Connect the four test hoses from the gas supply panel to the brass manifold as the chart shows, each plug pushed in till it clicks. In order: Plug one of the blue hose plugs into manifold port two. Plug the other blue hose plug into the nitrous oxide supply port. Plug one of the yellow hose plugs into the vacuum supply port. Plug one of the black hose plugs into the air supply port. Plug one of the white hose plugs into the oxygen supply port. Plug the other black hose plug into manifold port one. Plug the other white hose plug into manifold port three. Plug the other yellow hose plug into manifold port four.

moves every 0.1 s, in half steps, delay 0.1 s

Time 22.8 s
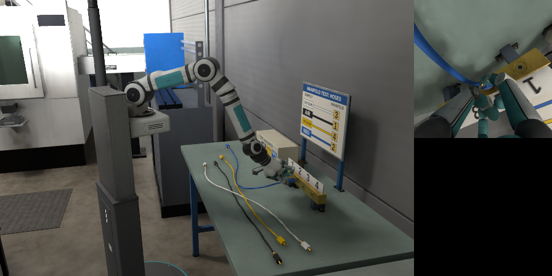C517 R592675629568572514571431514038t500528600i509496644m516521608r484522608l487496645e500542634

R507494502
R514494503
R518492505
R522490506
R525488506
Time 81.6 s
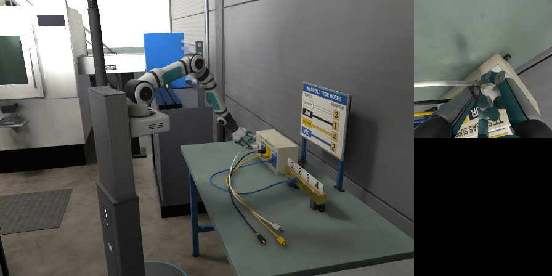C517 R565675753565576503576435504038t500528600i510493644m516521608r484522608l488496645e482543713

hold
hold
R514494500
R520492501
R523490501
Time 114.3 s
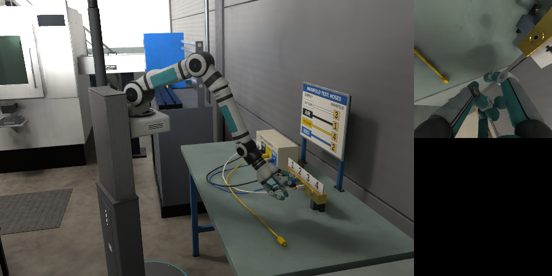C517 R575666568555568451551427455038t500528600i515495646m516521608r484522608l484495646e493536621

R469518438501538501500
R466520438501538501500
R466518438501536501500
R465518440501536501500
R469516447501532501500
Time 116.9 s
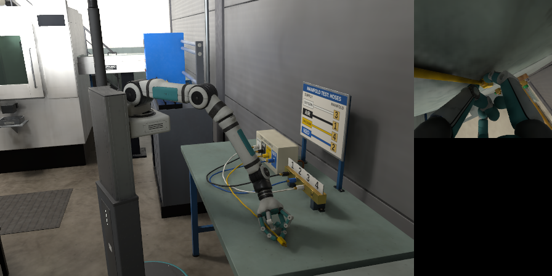C517 R564690536521570432521429433038t500528600i514496646m516521608r484522608l485496646e495567611

Ri482505489l518504489
hold
Ri486502489l515502490
Ri486500491l514500491
R497496500i486499492
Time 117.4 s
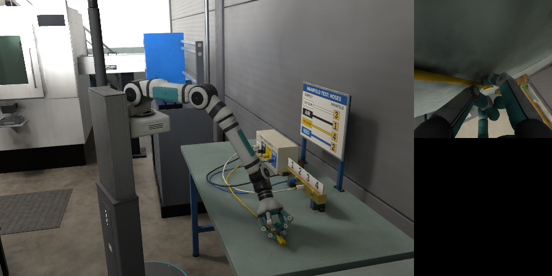C517 R564690536521571432521429433038t500528600i511499644m516521608r484522608l489499645e495567611

hold
hold
hold
hold
R498488504499494499500
R501478507496488498500
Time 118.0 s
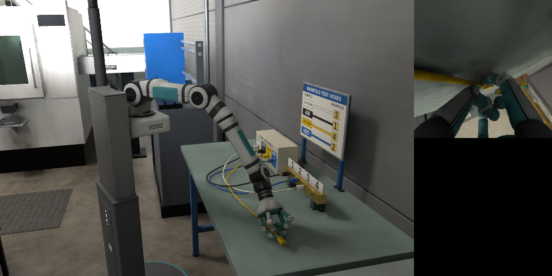C517 R564690536521571432521429433038t500528600i511498644m516521608r484522608l489498645e495566611

R504466510494482497500
R505458514494476497500
R508458520494474497500
R509460524494474497500
R510466531494472497500
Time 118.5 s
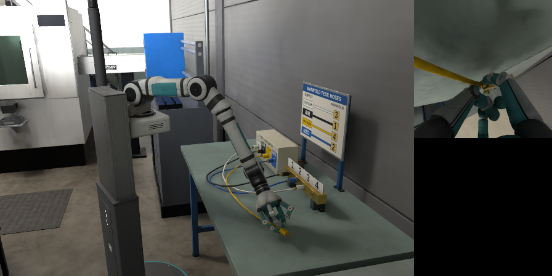C517 R567681539536567434532425442038t500528600i511498644m516521608r484522608l489498645e493555611

R512472536496472498500
R510482537499468499500
R512486539500464500500
R511494547500462500500
R517496556500462500500
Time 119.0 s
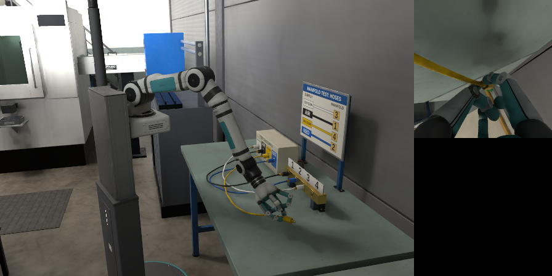C517 R571675549554565446547424455038t500528600i511497644m516521608r484522608l489498645e492547611

R517500561501462499500
R518498560501460499500
R518498560501460501500
R520496559500462500500
R518498554500462500500
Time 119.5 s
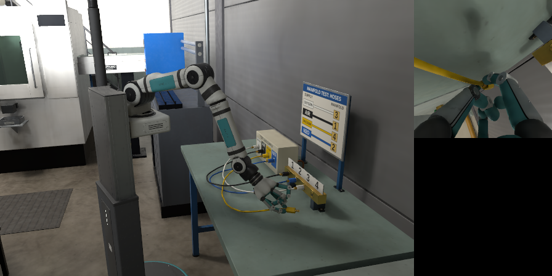C517 R577676566569565468560424473038t500528600i511497644m516521608r484522608l489498645e491545612

R517500550500460500500
R517500541501462499500
R517502536501464501500
R523504539501468504500
R529506545500472506500
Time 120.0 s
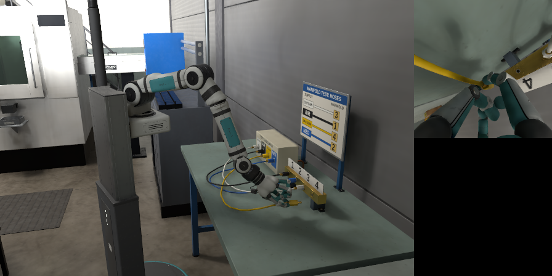C517 R582676578575566493566425495038t500528600i511497644m516521608r484522608l489498645e491548611

R534508545500474506500
R534510539501474507500
R529510530501476507500
R522508523500480506500
R515504516498484504500
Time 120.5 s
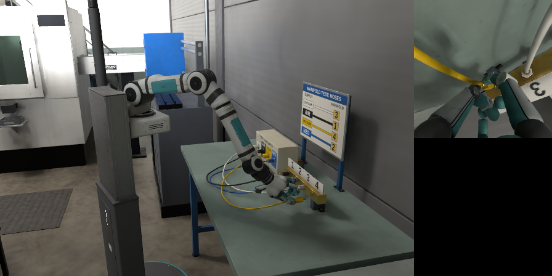C517 R591680589570571510570429510038t500528600i511497644m516521608r484522608l489498645e494554613

R508502512500490503500
R503498506
R500498503500498500500
hold
hold
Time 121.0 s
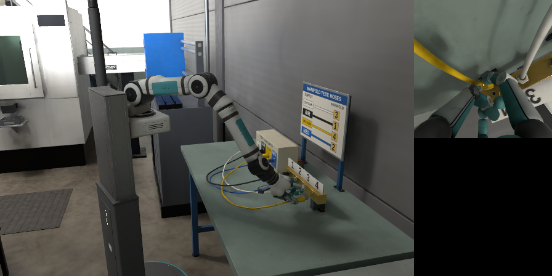C517 R593681591568572514571431515038t500528600i511497644m516521608r484522608l489498645e495556613

R499486496
R503476492
R507474490
R507478493
R509482495
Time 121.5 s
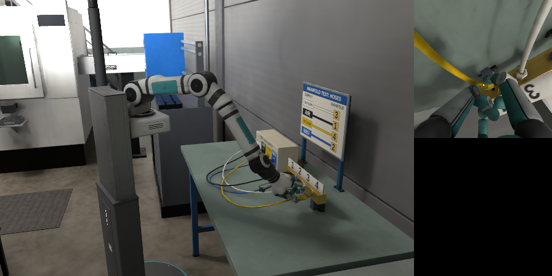C517 R595677589568572514571431515038t500528600i511497644m516521608r484522608l489497645e494554613

R510488499
R511496503
R510498505
R510494502499498501500
R510492502
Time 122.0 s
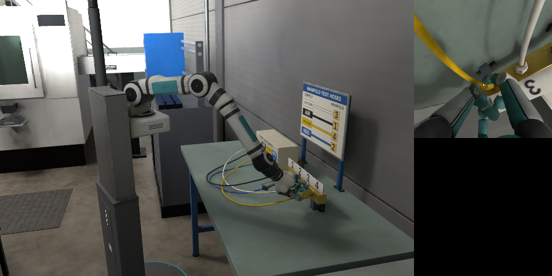C517 R598676589568572514571431515038t500528600i511497645m516521608r484522608l489497645e495555614

R508494503
R510494505
hold
R506496503
hold
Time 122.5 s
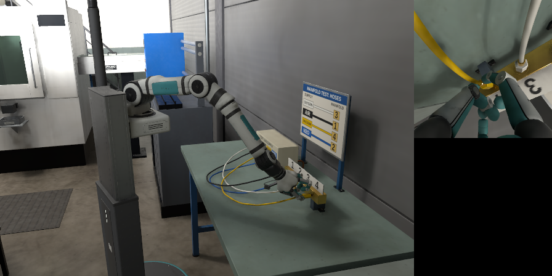C517 R599675589567573514571432516038t500528600i511494645m516521608r484522608l488495645e495556614

hold
R510496505
R517494506
R520492506
R520488506
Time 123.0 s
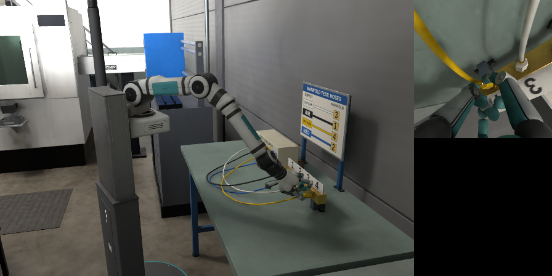C517 R601675590567573514571432516038t500528600i511493645m516521608r484522608l489493645e496557615

R522490506
R524490508
R525490509
R527490508
hold
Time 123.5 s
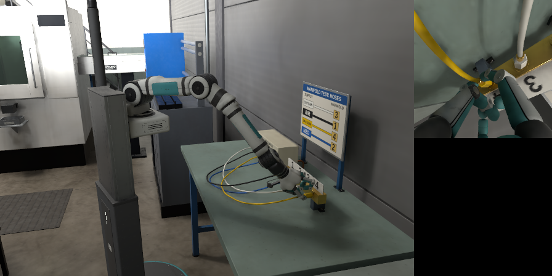C517 R603674590566573514572432515038t500528600i511488645m516521608r484522608l489489645e496558616

R517494506
R507498504
R496502501
R486506500
R482504498
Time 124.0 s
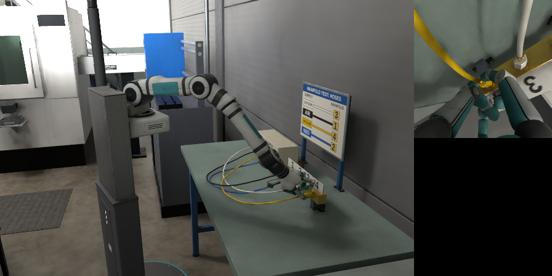C517 R602674590567573514571432516038t500528600i511493645m516521608r484522608l489493645e496557615

R486502500i486503492l514503491
Ri486500492l515500492
Rl515498492
hold
Ri504498499l497498499
Ri509497500l491498500
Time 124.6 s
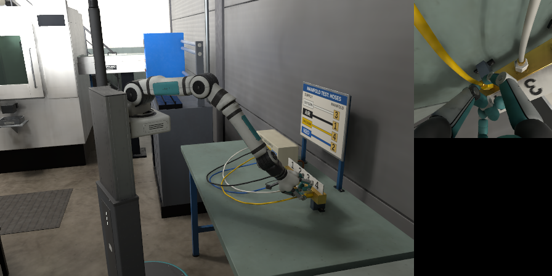C517 R601675590567573514571431516038t500528600i511497645m516521608r484522608l488497645e496557615

hold
Ri509497500l491498500
R497498500i501500501l499499501
Ri497501502l503500502
Ri495502501l506501501
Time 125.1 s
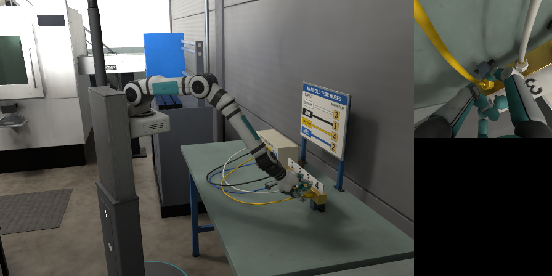C517 R600675590567573514571431516038t500528600i520494645m516521608r484522608l479494645e496556614

Ri496501501l504501501
hold
hold
R489486500l501500500
R477472497
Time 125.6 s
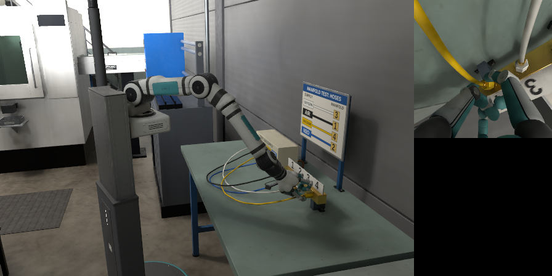C517 R600675590567573514571431516038t500528600i516495646m516521608r484522608l484495646e495555614

R463458493
R452448490
R442442489
R435440487501500499500
R427438487503500497500
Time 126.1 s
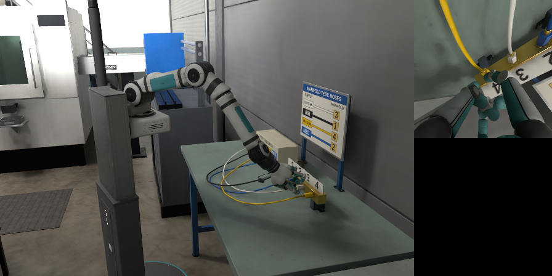C517 R589663587568572514571431515038t500528600i515495646m516521608r484522608l485495646e489538612

R423438485502500496500
R424440487502498496500
R430444487502498496500
R439454488502500496500
R449462490
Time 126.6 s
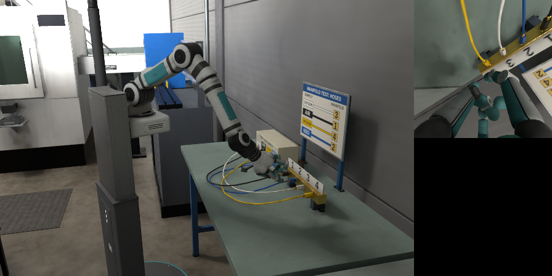C517 R570648583571569515568428515038t500528600i515495646m516521608r484522608l485495646e477521611

R463472493501500499500
R477482497
R489492500
R496496501
hold
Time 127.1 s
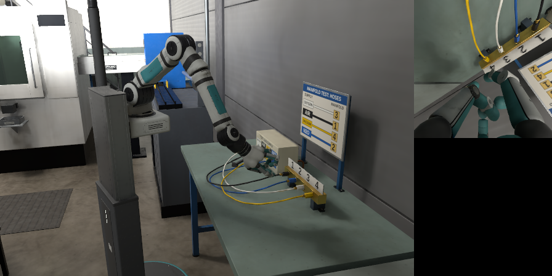C517 R564643582571568515567427514038t500528600i515495646m516521608r484522608l485495646e473517610

hold
Rt500497506i504499502m501501504r499501504l497499502
Rt500478530i520494506m506508521r494508521l480493506
Rt500437551i545485507m520527537r480527537l455485507
Rt500406542i560480500m529541533r471540533l440480500
Rt500413519i552483494m530543517r469542517l447483494
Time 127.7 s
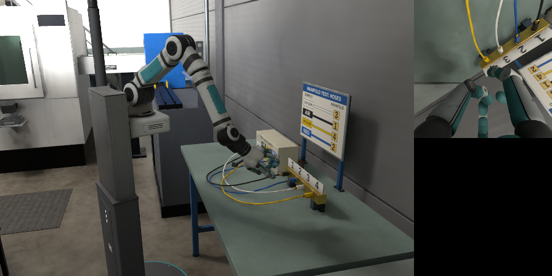C517 R564643582571569515567427514051t500491642i543486654m527536638r473537638l457486654e473517610

Rt500441498
Rt500470493m510513498r490513498
hold
hold
Rm500501500
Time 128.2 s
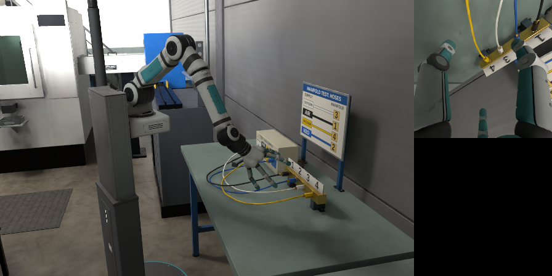C517 R564643582571569515567427514158t500411647i584472647m553572646r447572646l415472647e473517610

Ri501500500
hold
hold
hold
hold
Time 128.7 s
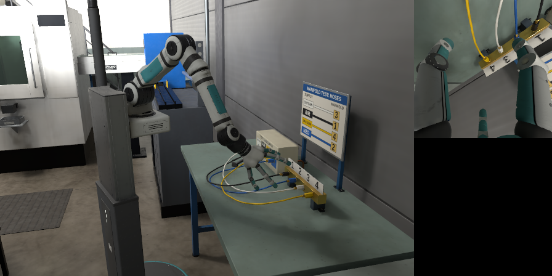C517 R564643582571569515567427514158t500410646i586472647m553573646r447572646l414472647e473517610

hold
hold
hold
hold
hold
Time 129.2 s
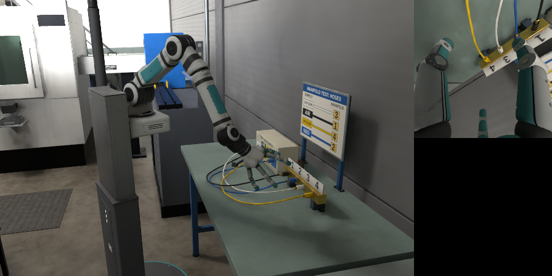C517 R564643582571569515567427514158t500410646i586472647m553573646r447572646l414472647e473517610

done
